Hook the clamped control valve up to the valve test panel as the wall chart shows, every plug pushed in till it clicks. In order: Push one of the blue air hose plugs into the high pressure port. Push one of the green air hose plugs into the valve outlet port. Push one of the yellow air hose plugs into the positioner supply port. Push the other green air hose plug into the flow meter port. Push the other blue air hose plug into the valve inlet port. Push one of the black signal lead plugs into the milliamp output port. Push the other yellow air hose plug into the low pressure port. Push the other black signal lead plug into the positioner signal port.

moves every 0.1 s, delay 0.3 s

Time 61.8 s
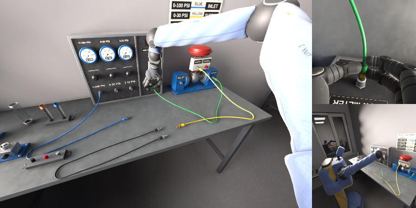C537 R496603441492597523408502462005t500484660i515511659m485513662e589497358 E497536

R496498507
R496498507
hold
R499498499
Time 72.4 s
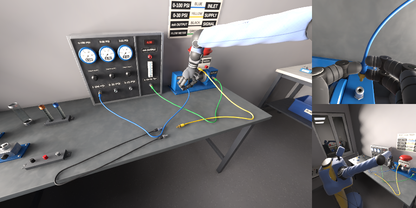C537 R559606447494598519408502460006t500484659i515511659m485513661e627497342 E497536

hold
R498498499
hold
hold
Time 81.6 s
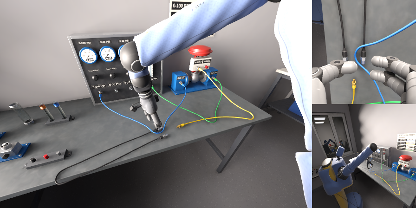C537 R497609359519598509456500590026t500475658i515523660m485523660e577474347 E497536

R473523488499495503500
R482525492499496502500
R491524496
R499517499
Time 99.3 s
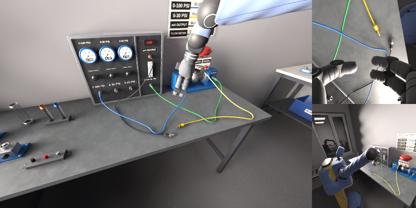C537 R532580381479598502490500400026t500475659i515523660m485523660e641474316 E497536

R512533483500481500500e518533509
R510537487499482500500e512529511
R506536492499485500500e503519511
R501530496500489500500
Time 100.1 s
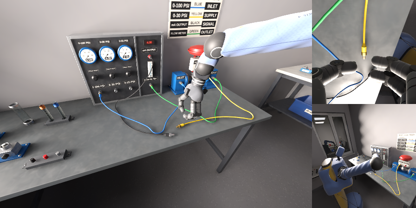C537 R541605370479597491538500407026t500475659i515523660m485523660e649489320 E497536

R499501500
R499509500500499500500
R499518500500497500500e502518510
R499524500501497499500e504528514
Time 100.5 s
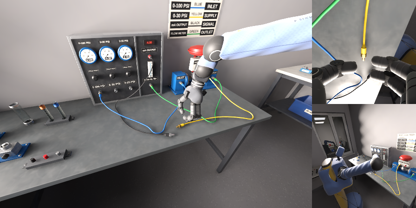C537 R541607370479597491539500408026t500475659i515523660m485523660e649490321 E497536

R499526500501498499500e503526513
R499525499500499500500e501518510
R498521499
R498515499
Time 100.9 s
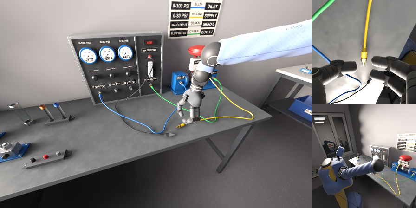C537 R541615370480598491542500409026t500475659i515523660m485523660e649498326 E497536

R499510499
R500506499
R500504499
R499502499
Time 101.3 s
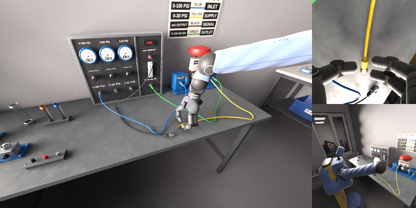C537 R541624370480597490543499410026t500475659i515523660m485523660e648502329 E497536

hold
Rt500504500i500497501m500495500
Rt500505500i500496501
R499501499i500496501m500495500
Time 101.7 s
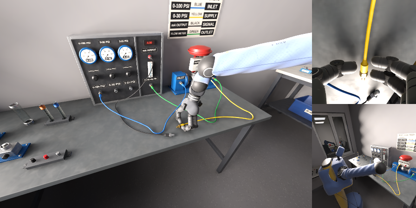C537 R541626370480597490543500410025t500475659i515523659m485523660e648503329 E497536

Rt500503500i500496501m500495500
Rt500503500i500496501m500495500
Rt500503500i500496501m500495500
Rt500504500i500497502m500495500
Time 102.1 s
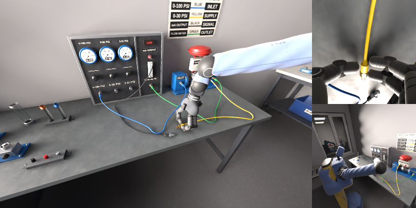C537 R541626370480598490543500410016t500480659i515519659m485518660e648503329 E497536

Rt500499500i500497502m500499500
Ri500497501
Rt500503498i500499500m500496498
Rt500513494i500494497m500490495
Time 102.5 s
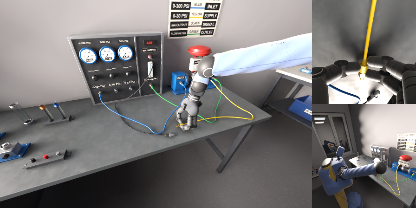C537 R541626370480598490543500410009t500483659i515514659m485514661e648503329 E497536

Rt500520488i500489493m500484491
Rt500521487i500485492m500482489
Rm500481489
hold
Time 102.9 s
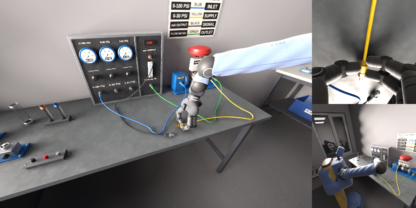C537 R541626370480598490543500410007t500483658i515513659m485513661e648503329 E497536

Rt500521486i500485492
hold
R499497499
R499483498500504500500
R496466497500509500500t500520487i500486493e505487488
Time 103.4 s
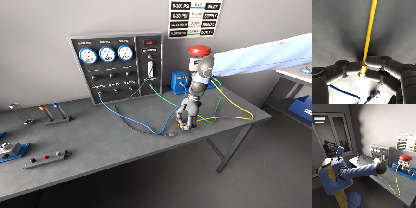C537 R541626370480597490543500410006t500484659i515512658m485514661e649503329 E497536

R485457495501514500500t500517489i500488494m500484491e499480489
R471458493500517499500
R458468490500519499500t500519488i500486493m500482490
R449478489500519500500t500520486i500485492m500480489
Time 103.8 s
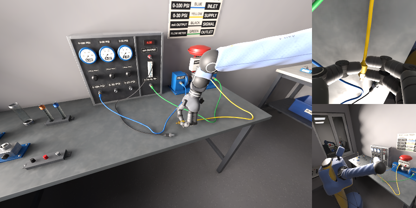C537 R540617370479597493534500406006t500484659i515512659m485514661e650500326 E497536

R446486488500518500500t500521485i500484491m500480488e466488521
R445489487500517500500t500522485m500479488e461487522
R444491486500517500500e457488523
R444491486500518500500e454489522
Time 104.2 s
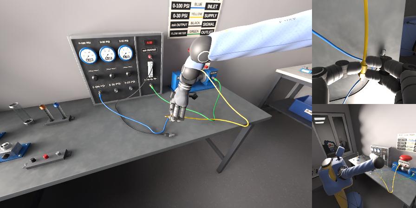C537 R519605366479598500504501400006t500484659i515512659m485513661e637491332 E497536

R444491487500518500500e451489521
R443492488500518501500e448489519
R443492494500518501500
R444492501500519500500
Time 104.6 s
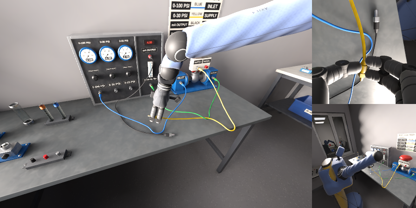C537 R496601360481598505478501402006t500484659i515511659m485513662e616484341 E497536

R447494512500519500500e444496515
R450495522500519500500e447498513
R456496532501519500500e452501511
R461497539501518500500e456505510
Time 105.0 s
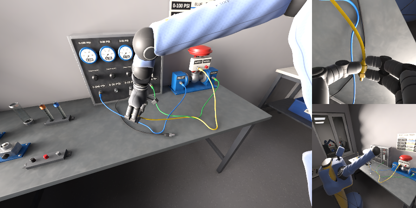C537 R475599360483598510456501410006t500484660i515511659m485513662e597480347 E497536

R464498543501518500500e458508510
R465499545501518500500e458509509
R467501546501517500500e458512509
R470503548501517500500e458514508
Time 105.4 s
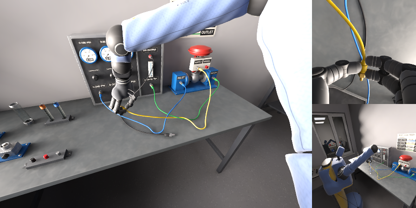C537 R456598377487598514431501428006t500484660i515511659m485513662e570481352 E497536

R474506550501516500500e460517508
R477508549501515500500e461519508
R482508543502513500500e468518506
R488507533502510500500e476515505
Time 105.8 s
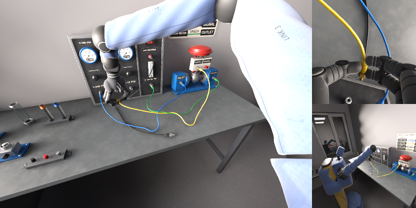C537 R444599395491598516417501445006t500484660i515511659m485513662e557484355 E497536

R495503518
R499500506
hold
hold
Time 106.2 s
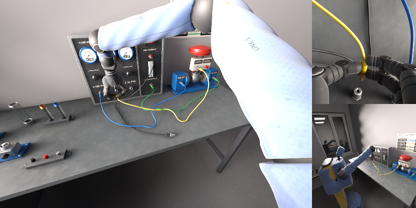C537 R438603411494598518409502459006t500484660i515511659m485513662e542491357 E497536

R499499500500501500500
R498499501
R497498503500501500500
R497498504500501500500
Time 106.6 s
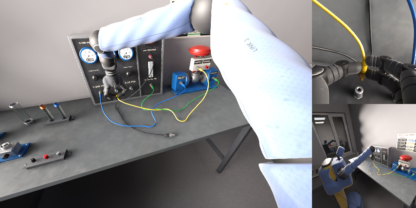C537 R438603412494598518409502460006t500484660i515511659m485513662e542491357 E497536

R497498504
R497499504500501500500
R497498504
R497498504500501500500
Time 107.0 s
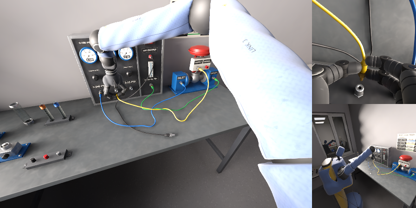C537 R437603414494598518408501460006t500484660i515511659m485513662e541492357 E497536

R497498504499501499500
R498499504
R497499505500502500500
R498498505
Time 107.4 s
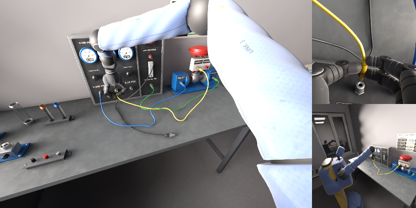C537 R436603416494598517408501461006t500484660i515511659m485513662e539493357 E497536

R498498505
R497498504
R497498504
R497498504
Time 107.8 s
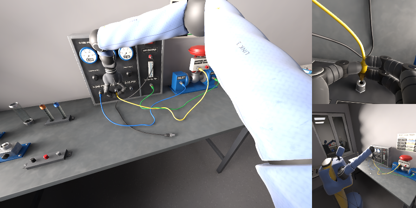C537 R436603418494598517407501463006t500484660i515511659m485513662e538493357 E497536

R497498505
R497498505
R497498506
R497498505
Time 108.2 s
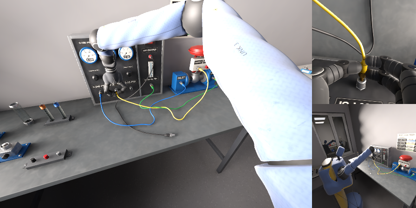C537 R435603420494598517407501462005t500484659i515511659m485513662e536494357 E497536

R497497506
R496498507
R496498508
R496498507
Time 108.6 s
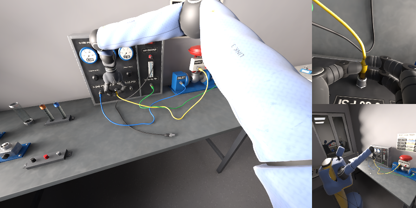C537 R434603422494598517407501462005t500484659i515511659m485513662e535495358 E497536

R497498507
hold
R499499500500500500500
hold
